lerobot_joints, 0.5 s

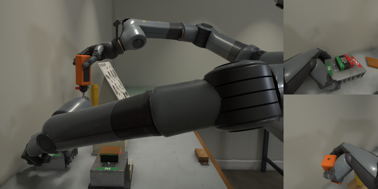R joints 110 69 -97 84 -103 37 -69, 740 -122 1127, 51 64 -58, 79 -62 1, 36, tips 17 17 124, 25 68 125, 6 69 124, -15 69 121. L joints 75 58 -86 66 -62 26 -155, 736 136 878, 5 -58 -81, -100 -10 1, 71, tips 17 -2 124, 28 -91 125, 6 -88 124, -14 -43 57. Torso joints 555. Base. Camera 418 770 1160, 11 -98 -15, -99 -11 1
{"right_j1.pos": 110.2, "right_j2.pos": 69.0, "right_j3.pos": -97.3, "right_j4.pos": 84.1, "right_j5.pos": -103.2, "right_j6.pos": 36.6, "right_j7.pos": -68.6, "right_grip.pos": 37, "right_thumb_x.pos": 16.5, "right_thumb_y.pos": 16.6, "right_thumb_z.pos": 123.7, "right_index_x.pos": 25.5, "right_index_y.pos": 68.5, "right_index_z.pos": 124.5, "right_middle_x.pos": 5.6, "right_middle_y.pos": 68.8, "right_middle_z.pos": 124.1, "right_ring_x.pos": -14.6, "right_ring_y.pos": 69.5, "right_ring_z.pos": 120.9, "left_j1.pos": 74.8, "left_j2.pos": 58.4, "left_j3.pos": -86.1, "left_j4.pos": 65.8, "left_j5.pos": -61.9, "left_j6.pos": 25.7, "left_j7.pos": -155.3, "left_grip.pos": 74, "left_thumb_x.pos": 16.9, "left_thumb_y.pos": -2.2, "left_thumb_z.pos": 123.8, "left_index_x.pos": 27.6, "left_index_y.pos": -90.5, "left_index_z.pos": 124.7, "left_middle_x.pos": 5.6, "left_middle_y.pos": -88.1, "left_middle_z.pos": 124.3, "left_ring_x.pos": -13.5, "left_ring_y.pos": -42.6, "left_ring_z.pos": 56.6, "t1.pos": 555.1, "forward.pos": 0.0, "left.pos": 0.0, "turn_left.pos": 0.0}

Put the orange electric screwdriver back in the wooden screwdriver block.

{"right_j1.pos": 112.4, "right_j2.pos": 61.3, "right_j3.pos": -95.8, "right_j4.pos": 81.6, "right_j5.pos": -106.6, "right_j6.pos": 41.4, "right_j7.pos": -61.7, "right_grip.pos": 22, "right_thumb_x.pos": 21.5, "right_thumb_y.pos": 56.6, "right_thumb_z.pos": 110.8, "right_index_x.pos": 24.5, "right_index_y.pos": 48.5, "right_index_z.pos": 118.5, "right_middle_x.pos": 5.6, "right_middle_y.pos": 55.3, "right_middle_z.pos": 118.5, "right_ring_x.pos": -16.6, "right_ring_y.pos": 66.6, "right_ring_z.pos": 120.9, "left_j1.pos": 74.4, "left_j2.pos": 58.5, "left_j3.pos": -85.9, "left_j4.pos": 65.9, "left_j5.pos": -61.6, "left_j6.pos": 25.7, "left_j7.pos": -155.6, "left_grip.pos": 58, "left_thumb_x.pos": 20.2, "left_thumb_y.pos": -42.1, "left_thumb_z.pos": 118.9, "left_index_x.pos": 25.6, "left_index_y.pos": -69.2, "left_index_z.pos": 123.6, "left_middle_x.pos": 5.6, "left_middle_y.pos": -67.5, "left_middle_z.pos": 121.1, "left_ring_x.pos": -13.4, "left_ring_y.pos": -42.2, "left_ring_z.pos": 56.9, "t1.pos": 555.4, "forward.pos": 0.0, "left.pos": 0.0, "turn_left.pos": 0.0}
